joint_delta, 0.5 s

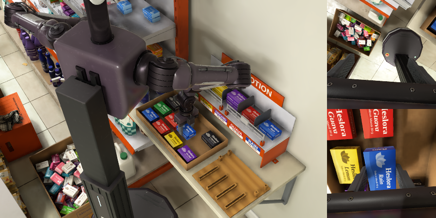R joints 69 41 -122 105 -48 -26 82, 316 -175 874, -1 0 -100, 92 -40 -1, 55. L joints 104 86 -128 141 -73 -18 142, 260 291 1058, 0 0 -100, 0 -100 0, 110. Torso joints 924. Base. Camera -718 -750 2240, 58 39 -72, 52 -86 -5

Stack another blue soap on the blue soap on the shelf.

R629660519626398560475497
